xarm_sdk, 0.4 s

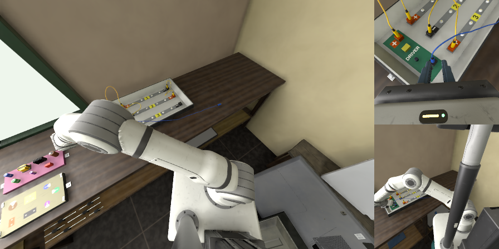R 323 589 77, 64 -21 -74, -23 -97 7, 23. Camera -7 153 686, 53 2 -85, 4 -100 0
arm.set_servo_cartesian([322.7, 589.0, 76.5, 174.7, -42.2, -10.0])
arm.set_gripper_position(175)

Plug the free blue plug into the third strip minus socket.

arm.set_servo_cartesian([316.3, 542.4, 122.0, 160.3, -39.3, 7.0])
